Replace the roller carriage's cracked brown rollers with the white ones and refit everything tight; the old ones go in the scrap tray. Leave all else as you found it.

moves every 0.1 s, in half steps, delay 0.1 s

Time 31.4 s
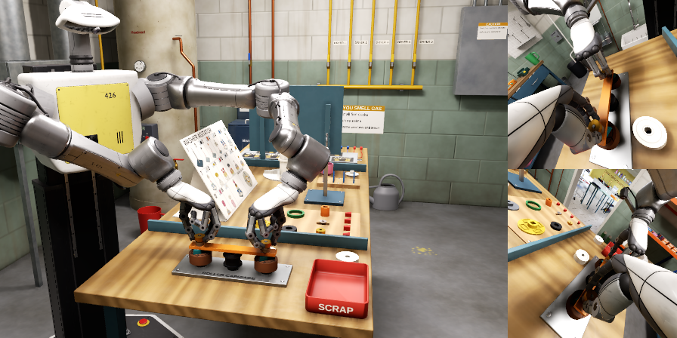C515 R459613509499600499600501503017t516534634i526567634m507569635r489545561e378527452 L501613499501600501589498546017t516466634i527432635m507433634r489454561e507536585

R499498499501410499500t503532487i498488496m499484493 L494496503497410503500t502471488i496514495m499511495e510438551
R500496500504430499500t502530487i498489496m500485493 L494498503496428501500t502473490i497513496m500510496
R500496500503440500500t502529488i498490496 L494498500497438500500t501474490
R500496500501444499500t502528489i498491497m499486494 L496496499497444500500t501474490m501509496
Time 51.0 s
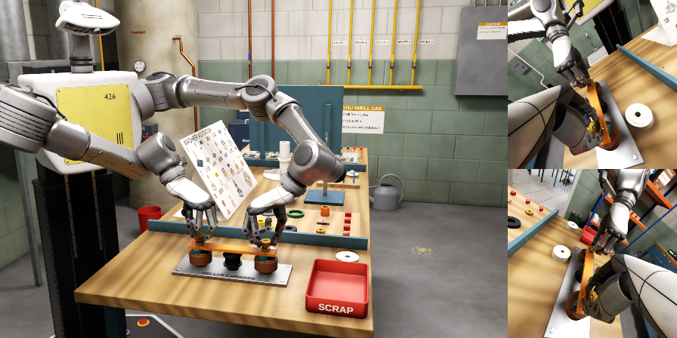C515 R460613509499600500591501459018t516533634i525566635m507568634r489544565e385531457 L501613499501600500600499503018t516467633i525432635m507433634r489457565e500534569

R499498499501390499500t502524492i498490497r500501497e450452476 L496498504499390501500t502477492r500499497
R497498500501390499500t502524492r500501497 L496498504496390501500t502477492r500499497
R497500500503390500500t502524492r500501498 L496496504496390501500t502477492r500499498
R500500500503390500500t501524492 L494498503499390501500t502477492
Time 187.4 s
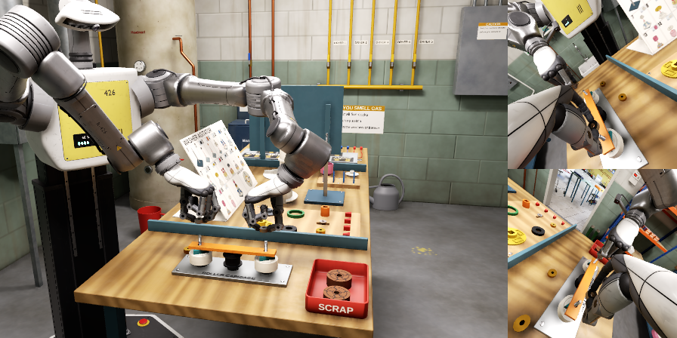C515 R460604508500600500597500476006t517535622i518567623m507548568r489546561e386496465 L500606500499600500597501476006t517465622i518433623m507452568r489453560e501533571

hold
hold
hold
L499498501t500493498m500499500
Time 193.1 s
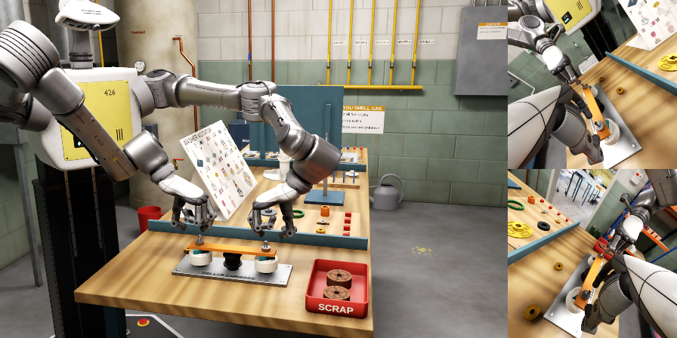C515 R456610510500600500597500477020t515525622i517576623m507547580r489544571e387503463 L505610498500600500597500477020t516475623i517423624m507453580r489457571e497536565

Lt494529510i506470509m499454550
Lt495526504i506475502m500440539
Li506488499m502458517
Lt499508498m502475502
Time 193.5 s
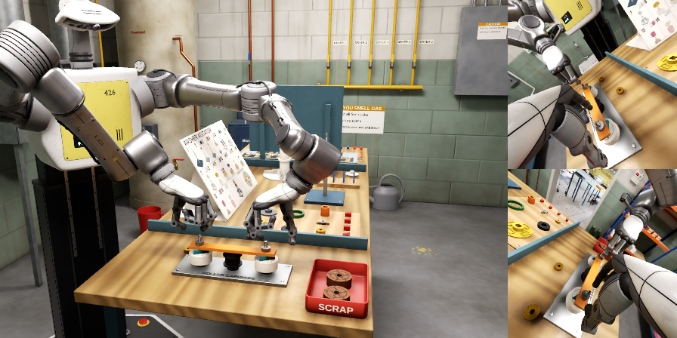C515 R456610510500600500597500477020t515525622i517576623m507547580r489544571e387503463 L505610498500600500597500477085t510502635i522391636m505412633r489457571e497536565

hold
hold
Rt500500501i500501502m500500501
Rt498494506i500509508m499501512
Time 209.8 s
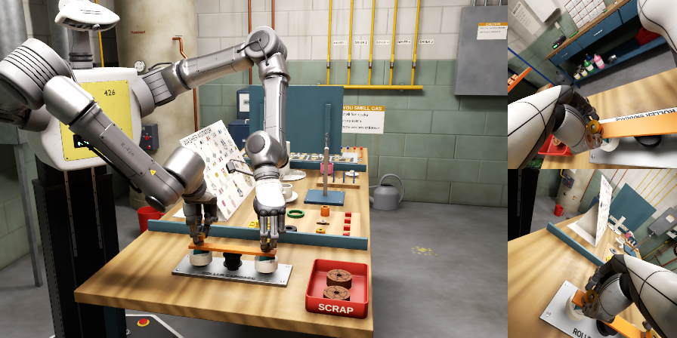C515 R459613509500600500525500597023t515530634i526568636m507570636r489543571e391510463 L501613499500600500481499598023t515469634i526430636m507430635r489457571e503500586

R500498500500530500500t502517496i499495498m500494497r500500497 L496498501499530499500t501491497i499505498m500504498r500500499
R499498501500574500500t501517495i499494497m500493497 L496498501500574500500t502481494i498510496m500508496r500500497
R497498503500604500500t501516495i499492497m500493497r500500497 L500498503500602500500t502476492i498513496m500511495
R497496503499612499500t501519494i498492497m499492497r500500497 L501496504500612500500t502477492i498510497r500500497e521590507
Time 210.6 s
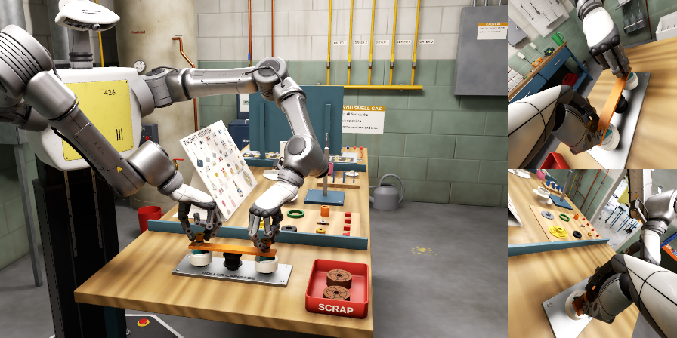C515 R459613509500600501599500516018t516533634i526567635m506568635r489544565e384505460 L501613500500600500583500556018t516465633i526432635m507431635r489456565e508522588

R500496503499612499500t501522492i498489496r500501497 L499498501500614500500t501480493r500499497
R500496503497612500500t501522492r500501498e574502562 L499498501501612499500t501480493m499512495r500499497
R500498503497614500500t501523492r500501498e579498577 L499498501503612497500t501480493r500499498
R500498503497614500500t501521493i497490497m499491496r500501499 L497498503503612497500t501481493i498511496
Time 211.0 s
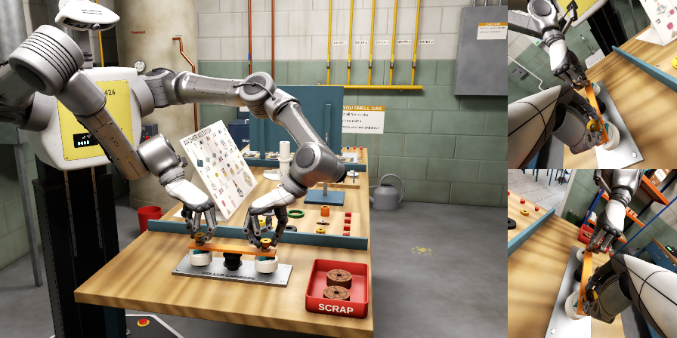C515 R459613509500600501579501439018t516533634i526567635m507568635r489545561e396504469 L502613499500600499598500478018t516465633i526432635m506431635r489455562e499532567

R499496504497584500500t500510497i499495498m500496498 L496496501503584497500t500491497i499505498m501506498
R499496504499538501500t500499500i501500500m501500500r500499501 Lt500499500i500499500m501500500r500501501
R500498503499480501500i501500500m501500500r500499501e494494494 L496496504501480499500t500501500i500498500m501499500
R500496503499428501500t500499500i499500500m500500499 L497498506500428500500m500499500
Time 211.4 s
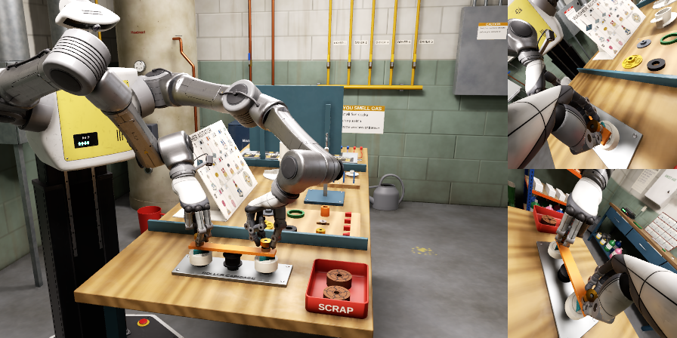C515 R460613509500600501543500410021t516532634i527568635m507570635r489545561e406506479 L502613499500600500578500437020t516467634i527431635m506430635r489455562e488536553

R497498503500396500500i499501500m500500499e442492439 L497498506500396500500i500499500m500499500e558484575
R496500501500386500500t500499500i500502500m500501500 L497498503500386500500t500500499i500499501m500499500
R494500500501384499500t499496500i500506500m500505501r500500501e424504429 L496496501499384501500t499504500i500495501m500496500r500500501
R496498499501384499500t499495500i500506500m500506501r500499505 L496496501497382500500t499506500m500496499r500501505
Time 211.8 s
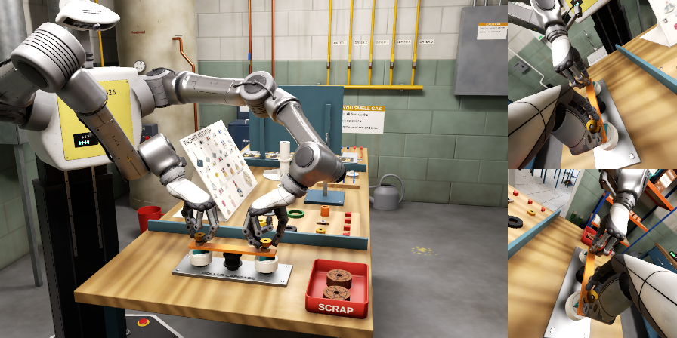C515 R460613510499600499592500461024t515530634i526569635m507571635r489545561e396503470 L502614500501600501600499503023t516468633i527429635m506427635r489456562e499531567

R494498497501386499500m499504500r500499506 L496494501496384501500t499505501i499496500m501496500r500501506e542454601
R496498499503386500500t500499500i499502500m500501500r500499506 L496494501496384501500m501499501r500501506
R494498497503386500500r500500505 L496496501497384503500m500501501r500500504
R497498497503384500500r500500504 L494494500496384501500i500501500m500501500r500500503
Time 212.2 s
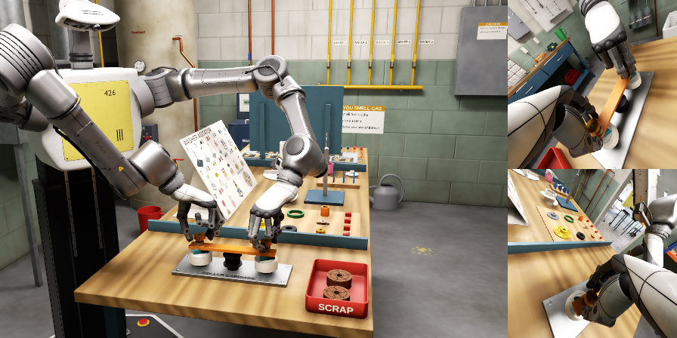C515 R460613509500600499591501541033t514526634i526575635m507576635r489543568e384504461 L502613500501600501565498576034t515474634i526425636m507423636r489457569e508521588

R497500497503384500500t501504500i500497500m500497500 L494496500497384500500t501496500i500505499m500503499
R497498497501386501500i500494500m500495500 L493496498497386500500t501495500i500506500m500506500
R496498499501416501500t501504500i500496500m500495500 L496494501497414500500i500505500m500505500
R496498499501460501500t501503500i500496500m500495500 L497494503499456499500t501496500i500504500m500505500
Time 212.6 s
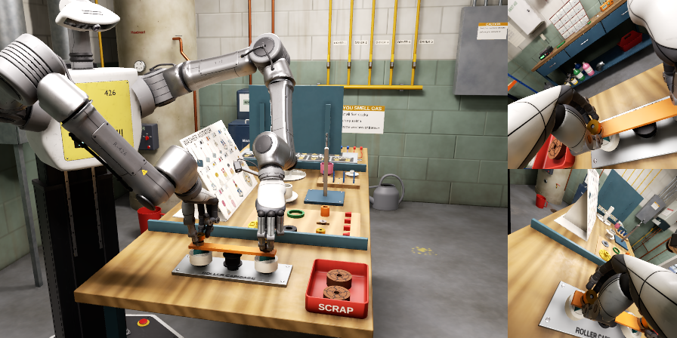C515 R459613509501600499533500594026t515529634i526571635m507572635r489544571e388508462 L501613499499600500491500600025t515470634i526429635m507428635r489457571e505505589

Rt500503500i500496500m500495500 Li500501500m500505500
R499498501t500503500m499500500 Lt501497500
Rt500504499i500499500m500497499 Lt500495499i499505499m500503499
R499498501500528500500t501514496i499496498m500493497r500500497 L497498500500530500500t501487496i498510497m500506496r500499497
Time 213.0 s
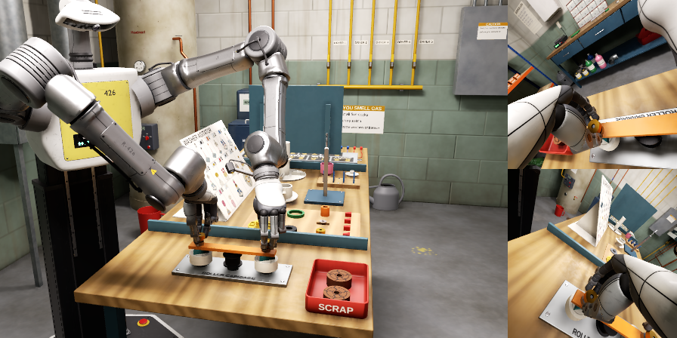C515 R459613509500600500524500597022t515531634i526568635m507570636r489544571e391510464 L501613499500600500480500598021t516468634i526429636m507431636r489457571e502500586

R499500501500572500500t501518494i499494497m500491496 L497498500500574500500t501484495i498511497m499508496r500500497
R497498503500602500500t501517495i499493498r500500497 L499498504500602500500t501483495r500500497
R497496503500612500500t501519494i499493498m499491497r500500497 L501498504500612500500t501481494i499510497m500507497r500500497
R497498503500614497500t502521493i498492498m499490496r500500497 L501498504500614500500t502479492i498511496m500509496r500500497
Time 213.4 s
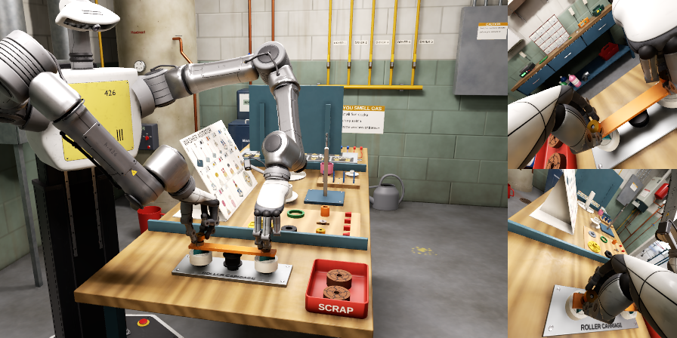C515 R459613509499600500570501571019t516533634i526567635m507569635r489544568e386507460 L501613499501600501533499594018t516466634i526431636m506432635r489457568e508511593

R497498503500616497500t502523492i498491497m499489496r500500497e507490507 L500498503499614501500t502478492i498513496m500510496r500500497
R497498503500616500500t502523492r500501497 L499498501501614501500t501479492i497514495m500511495r500499497
R500498503500614500500t502523492r500501497 L499498501501614501500t501480493m500512495r500499497
R500498503497614500500t502523492r500501497e567500552 L499498501503614500500t501480493r500499497
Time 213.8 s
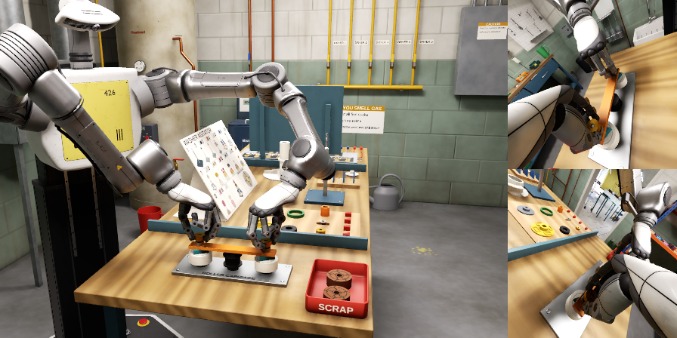C515 R459613509500600501600501496018t516533634i525567635m506568635r489544564e386504462 L502613499500600499592500539017t516465633i526431635m506431635r489456564e507526584

R499498504497614500500t501523492r500501497e578498567 L497498503501612499500t501480493r500499498
R500498503497614500500t501523492i498490497 L497498503501612499500t501480492
R500498503497612500500t501521493r500501499e571512571 L497498503503614497500t500481493i498513496m501511495r500499499
R499498504497584503500t500510497i499495499m500495498 L497496503503584497500t500490497i499506498m501505498
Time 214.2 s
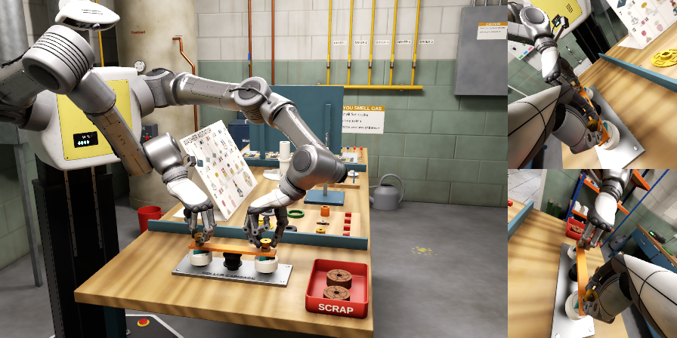C515 R460613509501600501565501424018t516533634i526567635m506568635r489546561e400504473 L502613499499600499591500459018t516465633i525431635m505432635r489455561e495535562

R499498504497540503500t500500499i500500499m500501500r500499501 L497496506503538497500t500499500i500499500m500499500r500501500
R500498503499480501500t500499500i500500499r500499501 L497496506501480499500t500499500r500501501
R500498503500426500500i500501500e464488463 L498498507501426499500t500500499i500499500m500499500
R499498501500396500500t500499500m500500499 L497498506500394500500t500500499i500499500e561484575
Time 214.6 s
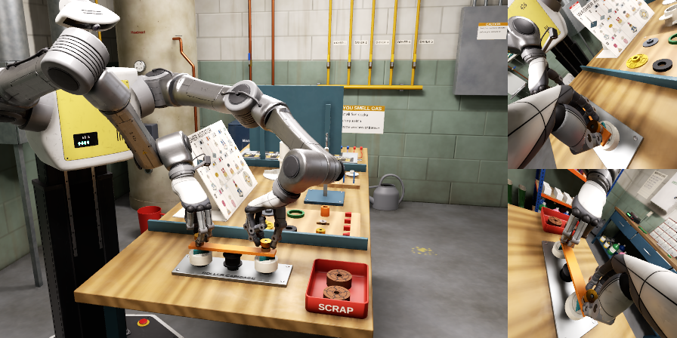C515 R460613509500600500554500416022t515531634i526568634m506570635r489545561e405505479 L502613499500600500584500446022t516468634i526430635m505429635r489455561e489536555

R496498501500388500500i500502501m500501500 L497496506499386501500i500498500m500499500
R494498500501386499500t499496500i500504500m500505500r500500501e422510425 L497496503499384501500t499504500i500495500m500496500r500500501
R496498499503384497500t499496500i500505500m501506500r500499505 L497496500497382500500t499505501m500496500r500501505
R496498499501384499500i500504500r500499506e440514449 L496494499497382500500t499505501m501497499r500501506
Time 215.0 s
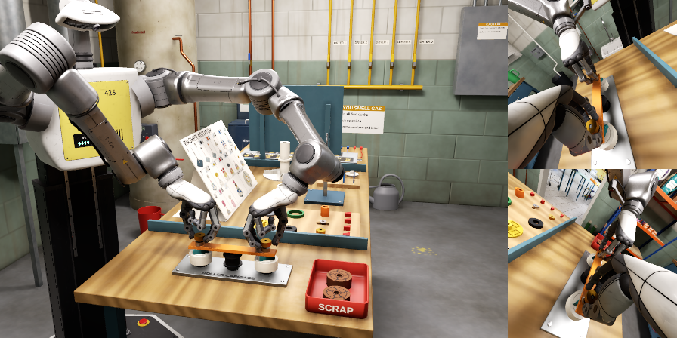C515 R460613510499600499598500481028t515528634i526571635m506573635r489545562e392503467 L502614500501600502597498523027t515470633i526426635m506425635r489455562e502530573

R496500499503384500500i500503500m501502500r500499506 L496494501496382501500m501499500r500501506
R496498499503384500500r500499505 L496492501496382501500t500502500m501501500r500500505
R494498497503386500500r500500504 L494494503496384501500t500500501m500499500r500500504
R496498496503386500500t500503500i500497500m500497500e524534508 L493494498496384501500t501496500i500503500m500503500
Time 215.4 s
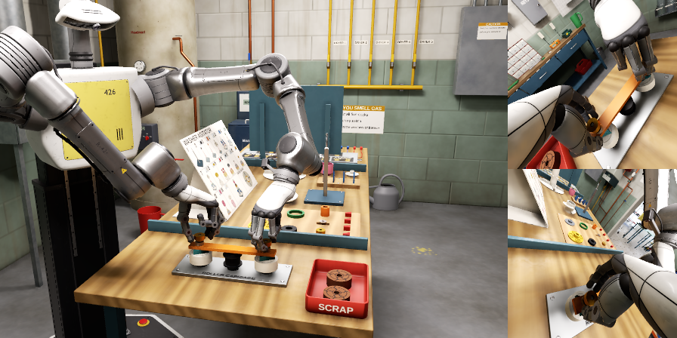C515 R460613510500600499581501559034t515526634i526575635m507576635r489543570e384505460 L502614500501600502548498588033t515473634i526425635m507424635r489456570e509520592

R497498497503386500500t501507500i500493500m500494500 L492494497496384501500i500505500m500505500
R496498496501414501500t501509501 L494494500497412500500t501494500m500509500
R497496497501460501500t500505499i499498499m500498499r500500499 L500492503499458499500i500505500m500505500
R499498501t501512496i499497498m500496498r500500497 Lt501497500i500502500m500505500
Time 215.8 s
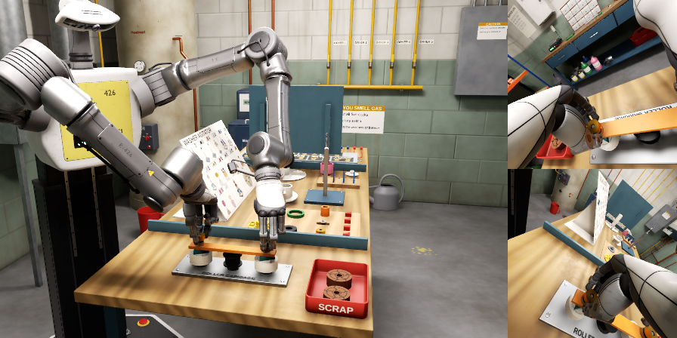C515 R459613509500600500526500597022t515532634i526569635m507571635r489544571e390510463 L501613499500600501483499599023t515468634i526429635m507430635r489456571e503501586

R500498503500502500500t501519492i498492497m499490496 L497496503499500499500t500496498i499503499m500502499
R500498503500532500500t501520493i499491498r500500497 L496498501499530501500t501486495i498508497m500506497r500500497
R499496504500574500500t501521493i499491498m499490497r500500497 L494498500500574500500t502478492i498513496m500510495
R500496506500602500500t501521493i499491498m500490497r500500497 L499498504500602500500t501484495i499508498m500507497r500500497e543610553
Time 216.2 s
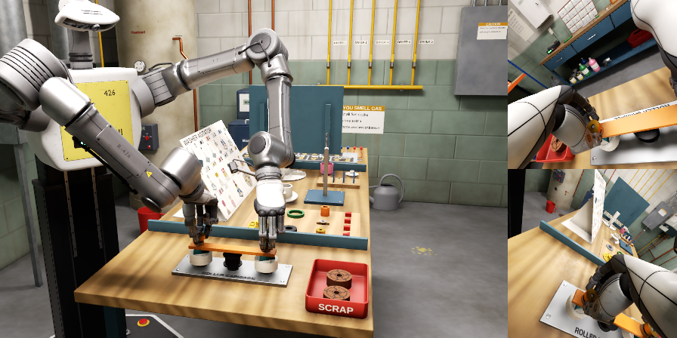C515 R459613509500600500539500592019t516533633i525568634m506569634r489544568e389510462 L501613499500600500496500600019t516467634i525430635m506432635r489456570e504502587

R499498504500612500500t501522493r500500497 L501496504500610500500t501482494i499508498m500508497r500500497
R499498501499614499500t502523492i499493498m500492497r500501497 L500496503500612503500t501480493i498510497m500509496r500500497
R499498501499614499500t501523492r500501497 L500498503500612503500t501478492i498512496m500511495r500500497
R500498503499614499500t501523492r500501497e532490525 L499498504500612503500t501479492r500500497
